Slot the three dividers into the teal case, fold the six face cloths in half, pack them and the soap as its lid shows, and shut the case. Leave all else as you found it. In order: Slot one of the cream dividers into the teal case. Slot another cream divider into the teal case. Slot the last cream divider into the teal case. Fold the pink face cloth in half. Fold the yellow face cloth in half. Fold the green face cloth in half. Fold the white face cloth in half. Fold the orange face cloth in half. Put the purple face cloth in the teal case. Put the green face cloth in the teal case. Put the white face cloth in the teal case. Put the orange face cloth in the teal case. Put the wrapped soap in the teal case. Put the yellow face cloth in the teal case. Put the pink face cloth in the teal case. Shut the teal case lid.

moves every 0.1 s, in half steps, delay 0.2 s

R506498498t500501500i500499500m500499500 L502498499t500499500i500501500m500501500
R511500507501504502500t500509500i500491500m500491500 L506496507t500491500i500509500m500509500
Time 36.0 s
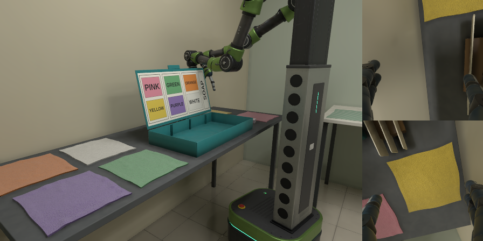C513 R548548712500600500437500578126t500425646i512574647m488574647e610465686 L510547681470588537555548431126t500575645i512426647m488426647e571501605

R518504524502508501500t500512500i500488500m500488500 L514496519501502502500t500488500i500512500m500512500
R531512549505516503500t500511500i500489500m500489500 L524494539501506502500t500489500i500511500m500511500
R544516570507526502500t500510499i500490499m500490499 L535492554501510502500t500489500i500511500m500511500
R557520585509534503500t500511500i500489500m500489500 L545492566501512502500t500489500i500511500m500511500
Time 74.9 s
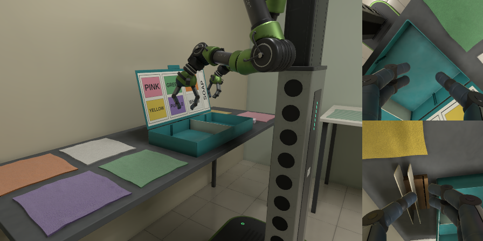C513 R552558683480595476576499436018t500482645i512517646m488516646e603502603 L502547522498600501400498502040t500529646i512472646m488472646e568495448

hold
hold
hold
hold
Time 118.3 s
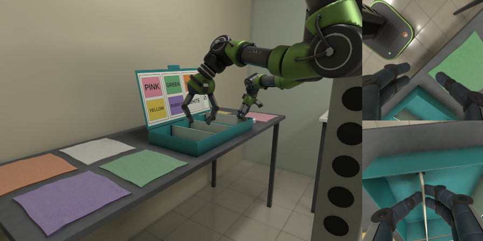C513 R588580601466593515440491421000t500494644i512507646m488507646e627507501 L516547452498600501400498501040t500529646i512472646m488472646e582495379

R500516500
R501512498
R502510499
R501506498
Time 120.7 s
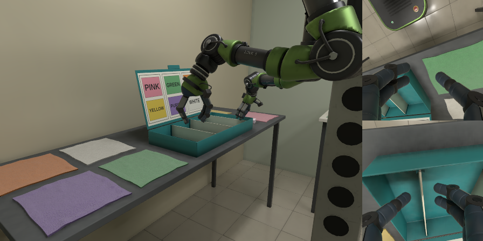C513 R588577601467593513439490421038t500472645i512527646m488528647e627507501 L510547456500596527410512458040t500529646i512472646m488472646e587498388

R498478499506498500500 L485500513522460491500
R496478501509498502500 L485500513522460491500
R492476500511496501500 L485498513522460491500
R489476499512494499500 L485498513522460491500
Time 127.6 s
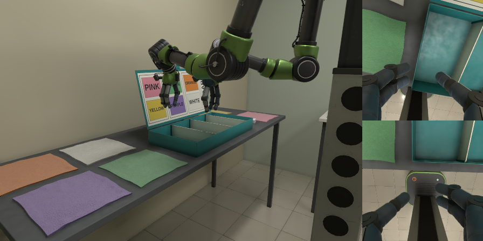C513 R529545496500600500552500585039t500471646i512528646m488528647e623507504 L488545521500600500552500585040t500529646i512472646m488472646e536501442

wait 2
R501502498 L502502499
R501514498e498514501 L502514499e499514502
R502532499e498532501 L502530499e499532502
R502550499e498548501 L502550499e498548501
R502560499e500554500 L502560499e500552500
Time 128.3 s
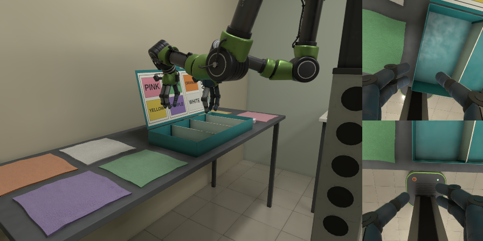C513 R529547496500600500552500585039t500471646i512528646m488528647e623509504 L488547522500600500552500585040t500529646i512472646m488472646e536503442

R502560499e500552500 L502560499e500552500
R502556499e500552500 L502556499e500550500
R502550499e498550501 L502550499e498550501
R502546499e498550501 L502546499e498550501
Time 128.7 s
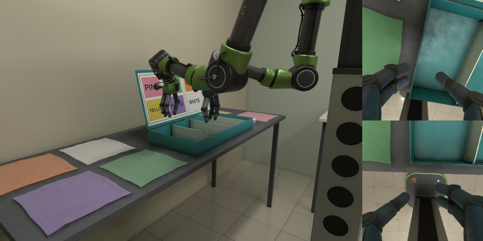C513 R529558496500600500552500585039t500471646i512528646m488528647e623518504 L488558522500600500552500585040t500529646i512472646m488472646e536513442

R501538498e496550501 L502536499e499550502
Re496536501 L502520499e499534502
hold
hold
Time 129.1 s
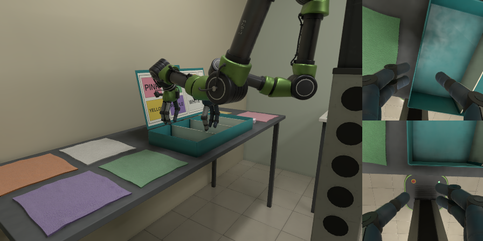C513 R529565496500600500552500585039t500471646i512528646m488528647e623527504 L488565522500600500552500585040t500529646i512472646m488472646e536521442

R502500499
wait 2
B500499500
L501500498 B500495500
B500489500
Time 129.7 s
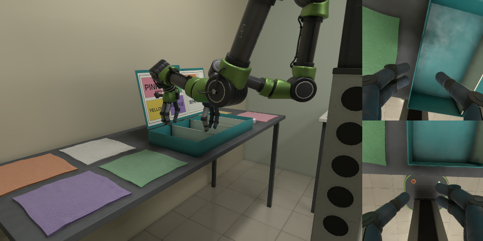C513 R529565496500600500552500585039t500471646i512528646m488528647e623527504 L489565522500600500552500585040t500529646i512472646m488472646e536521442

B501480500
B501472500
B502464500
B502457499
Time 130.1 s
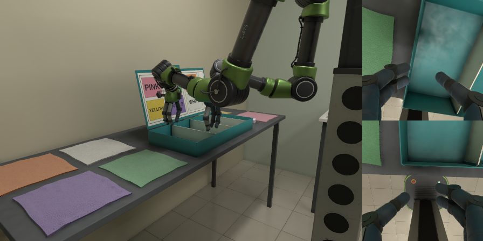C513 R533565501500600500552500585039t500471646i512528646m488528647e627527510 L493565527500600500552500585040t500529646i512472646m488472646e540521448

B502450499
B502444500
B503440500
B503436499
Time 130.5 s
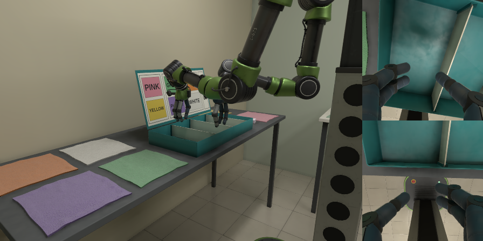C513 R546565518500600500552500585039t500471646i512528646m488528647e640527527 L505565544500600500552500585040t500529646i512472646m488472646e552521465

B502432499
B502430500
B503429500
B503429499
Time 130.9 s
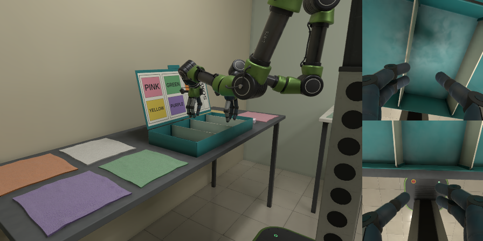C513 R563565542500600500552500585039t500471646i512528646m488528647e656527550 L522565568500600500552500585040t500529646i512472646m488472646e569521488

B503429499
B503431499
B503434500
B503438500
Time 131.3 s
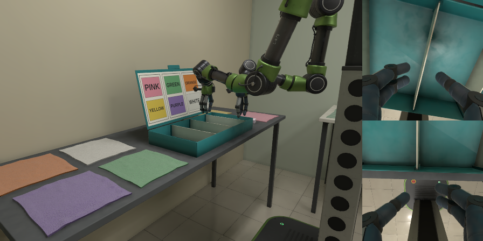C513 R581565566500600500553500585039t500471646i512528646m488528647e674527574 L541565592500600500553500585040t500529646i512472646m488472646e587521513

B502442499
B502448499
B502454500
B502461500
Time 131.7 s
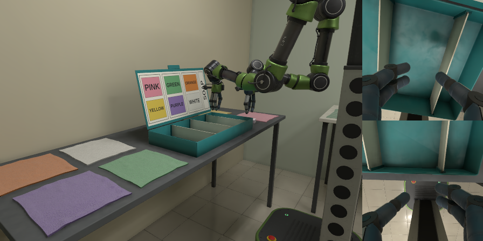C513 R596565587500600500553500585039t500471646i512528646m488528647e689527594 L556565613500600500553500585040t500529646i512472646m488472646e602521533

B501468500
B501476500
B501485500
B500493499
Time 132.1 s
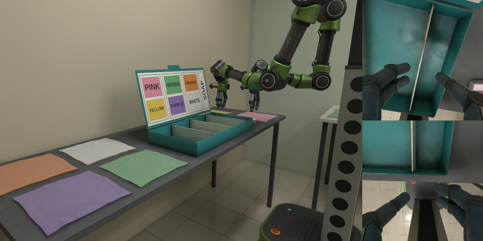C513 R605565598500600500553500585039t500471646i512528646m488528647e698527606 L564565624500600500553501585040t500529646i512472646m488472646e610521544

B501493498
B504485496
B509472493
B512459489
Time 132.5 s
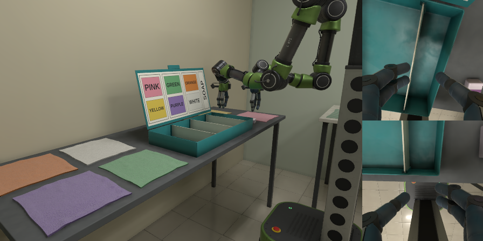C513 R606565601500600500553500585039t500471646i512528646m488528647e700527609 L566565627500600500553500585040t500529646i512472646m488472646e613521549

B515449486
B516442484
B517439484
B517439484
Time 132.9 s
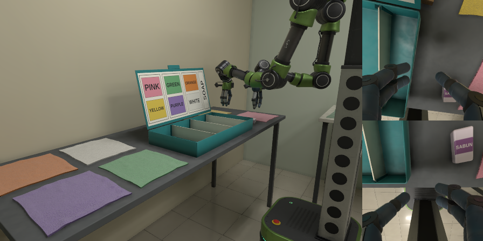C513 R617565625500600500556500583039t500471646i512528646m488528647e711527628 L578565653500600500557500582040t500529646i512472646m488472646e621521571

R500498494500500500500 L500498494 B517442484
B515448485
B512456488
B509466491
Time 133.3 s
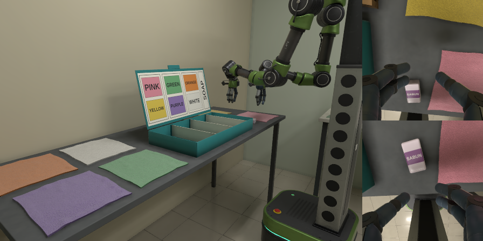C513 R631565652500600499560501580039t500471646i512528646m488528647e725527650 L593565681500600500560500580040t500529646i512472646m488472646e632521597

B506479494
B503492498
hold
hold
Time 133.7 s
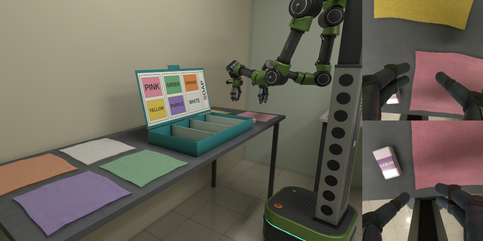C513 R638565663499600499562501579039t500471646i512528646m488528647e731527659 L600565693500600499562501579040t500529646i512472646m488472646e637521608

hold
hold
hold
hold
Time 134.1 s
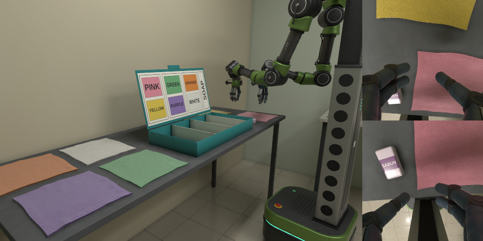C513 R636565661500600500562500579039t500471646i512528646m488528647e730527659 L599565691500600500562500579040t500529646i512472646m488472646e637521607

hold
hold
hold
hold
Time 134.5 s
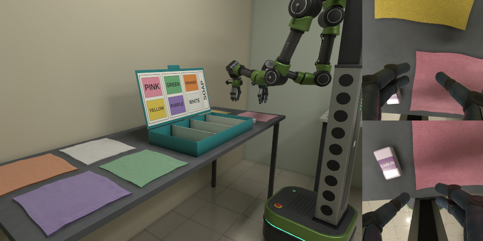C513 R637565662500600500562500579039t500471646i512528646m488528647e731527659 L599565692500600500562500579040t500529646i512472646m488472646e637521608

hold
R504500501 L504500501
R512506507 L513506509
R524516516500502500500 L524516518500502500500
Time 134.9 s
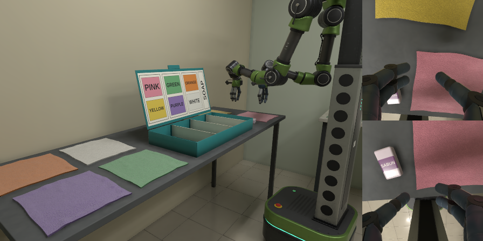C513 R637565662500600500562500579039t500471646i512528646m488528647e731527659 L599565692500600500562500579040t500529646i512472646m488472646e637521607

R540530530502502499500 L541528532
R552540541502504499500 L552538543499504502500
R562546546 L561544551
R562548548502504499500 L563546552499504502500
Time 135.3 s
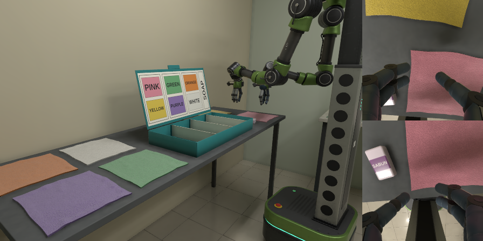C513 R641568665500600500562500578039t500471646i512528646m488528647e734527658 L604569696500600500562500578040t500529646i512472646m488472646e638521608

R560554547 L561550551
R554558542503504497500 L555554546
R541556534 L540554536
R526552524 L526550524502502499500
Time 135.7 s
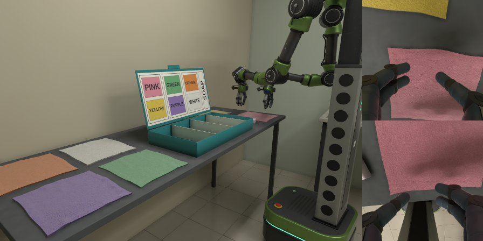C513 R653578674501600501564499577039t500471646i512528646m488528647e743527654 L615578706499600498564502577040t500529646i512472646m488472646e640520614

R517548516 L517548514
R512546511 L511544509
R508536506 L509536508
R505528503 L506526505
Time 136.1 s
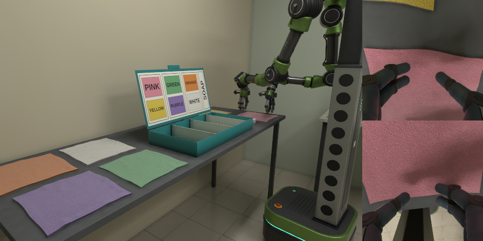C513 R656587678502600501565498576039t500471646i512528646m488528647e744526653 L619587710499600498565502576040t500529646i512472646m488472646e640518618

L502516501
hold
hold
hold
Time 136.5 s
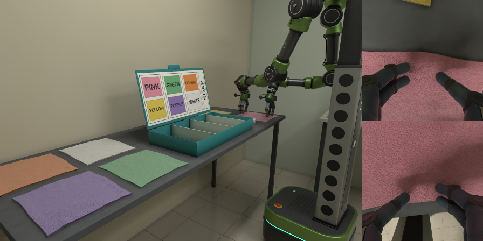C513 R657591679502600501565498576039t500471646i512528646m488528647e744526653 L620591710499600499565502576040t500529646i512472646m488472646e640518619

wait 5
R501506498 L501504498
R501512498 L501512496
R502516499 L499516498
R500516500 L499514498
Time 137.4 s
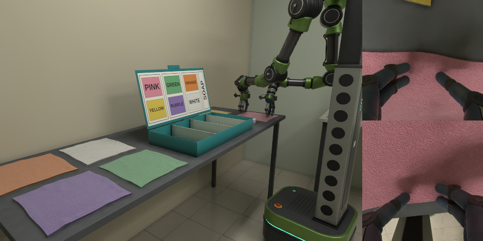C513 R657592679502600501565498576039t500471646i512528646m488528647e744526653 L620592710499600499565502576040t500529646i512472646m488472646e640518619

R500512500 L500510500
R499508498 L501508498
R501504498
R501504498 L501502498
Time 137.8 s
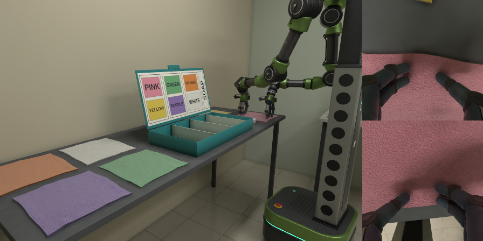C513 R657594679502600501565498576039t500471646i512528646m488528647e744527653 L619594710499600499565502576040t500529646i512472646m488472646e640517620

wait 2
Rt500499500
Li500500501
Rm500499500
hold
Rt500507498i500495499m500494498 Lt500491498i500506499m500505499
Rt500515496i500489498m500488497 L502502499t500483495i500512497m500512498
